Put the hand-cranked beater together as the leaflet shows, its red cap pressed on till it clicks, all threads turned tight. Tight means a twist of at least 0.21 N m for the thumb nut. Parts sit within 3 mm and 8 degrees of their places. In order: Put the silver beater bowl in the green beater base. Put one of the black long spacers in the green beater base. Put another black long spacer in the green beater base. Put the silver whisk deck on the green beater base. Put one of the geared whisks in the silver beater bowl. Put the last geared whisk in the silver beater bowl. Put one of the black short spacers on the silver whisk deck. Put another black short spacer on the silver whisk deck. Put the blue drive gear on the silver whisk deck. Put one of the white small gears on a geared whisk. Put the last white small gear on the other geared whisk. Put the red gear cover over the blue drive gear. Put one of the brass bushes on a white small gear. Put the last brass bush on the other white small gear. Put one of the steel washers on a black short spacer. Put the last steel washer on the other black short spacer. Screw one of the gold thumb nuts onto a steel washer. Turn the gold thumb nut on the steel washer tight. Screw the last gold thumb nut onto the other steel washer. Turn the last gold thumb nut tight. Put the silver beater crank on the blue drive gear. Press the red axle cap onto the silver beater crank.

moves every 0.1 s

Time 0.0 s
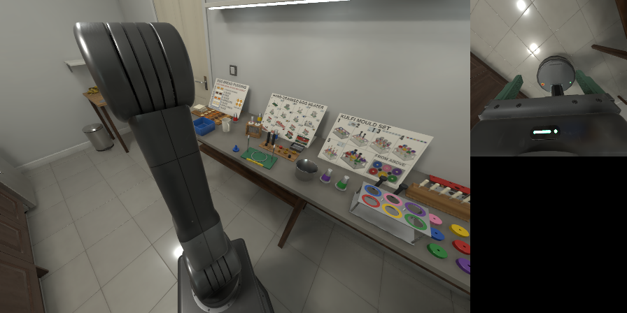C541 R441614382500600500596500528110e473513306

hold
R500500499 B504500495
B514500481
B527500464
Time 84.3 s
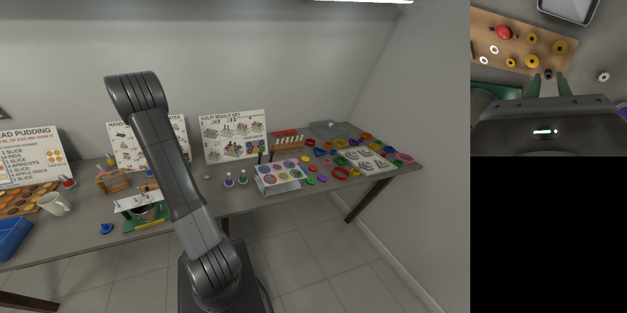C541 R429666391500600500581500559031e447532339

R500508500
R501505499
hold
hold
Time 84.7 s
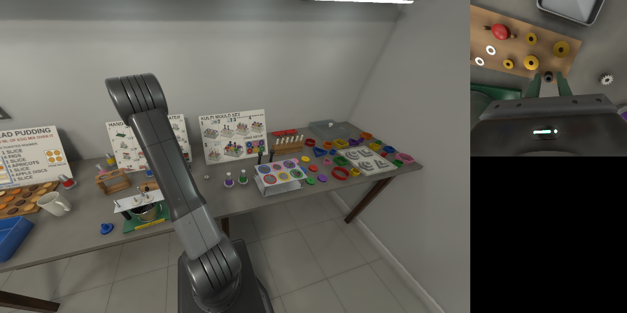C541 R429668391500600500580500560031e446534340

R500499500500500501468
hold
hold
hold
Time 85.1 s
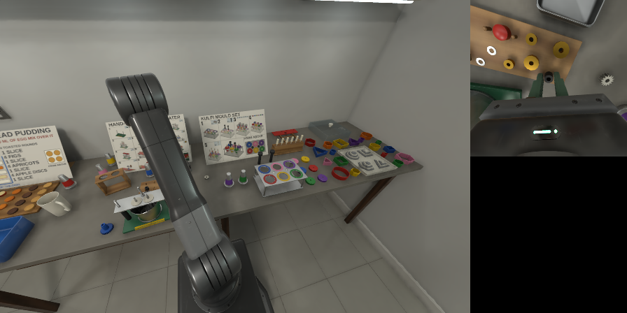C541 R429668391500600499580501560016e446534340

hold
hold
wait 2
R501492499
R501483499
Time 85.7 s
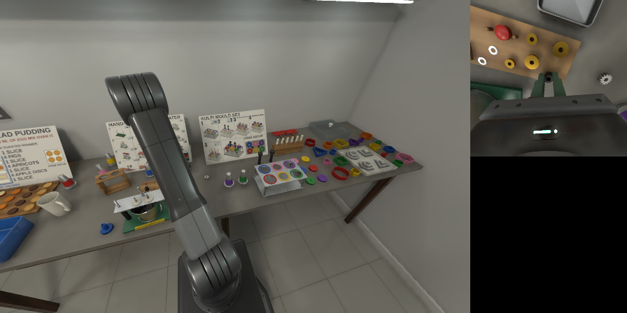C541 R429666391500600500580501560016e447533339

R501469498
R500458496
R499451492
R498450487
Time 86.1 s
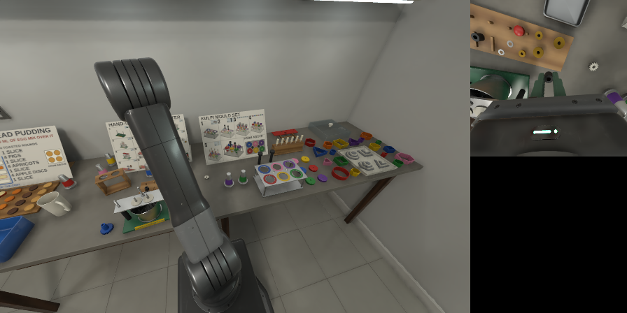C541 R428647388499600500580500560016e453525330

R496452479
R494457471
R492466462
R490475456
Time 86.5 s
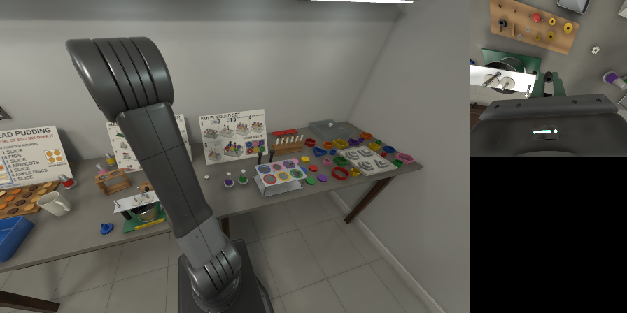C541 R426632377500600500580500560016e462516313

R490486453
R491494455
R493500467
R496503480
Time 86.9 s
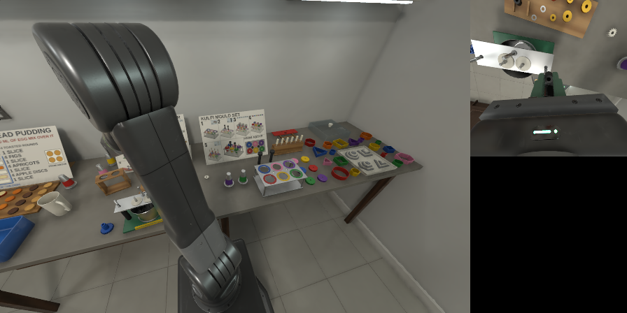C541 R422628359500600500580500560016e467513302

R498503491
hold
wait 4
R500500500
hold
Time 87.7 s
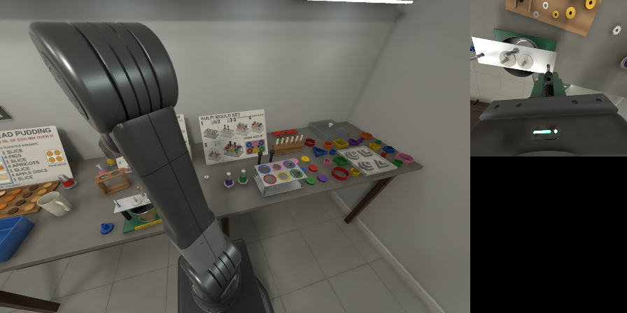C541 R421629357500600500580501560016e467513301

hold
hold
R501504499
R500508499
R500510500
